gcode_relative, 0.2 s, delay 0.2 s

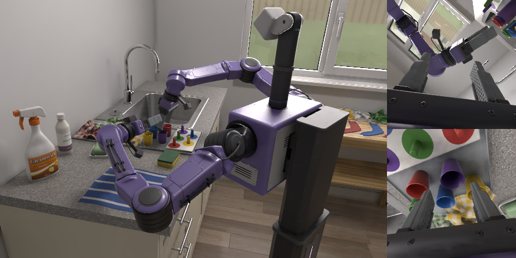R 540 84 1013, 26 11 -96, -38 93 0, 60. L 427 243 1099, 21 -98 -3, 86 20 -47, 66. Base. Camera -428 911 1555, 63 -66 -41, -71 -70 4

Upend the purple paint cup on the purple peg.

T1 G91 G1 X0.5 Y-0.4 Z0.3 A-0.2 B-0.2 C0.4 S60.0
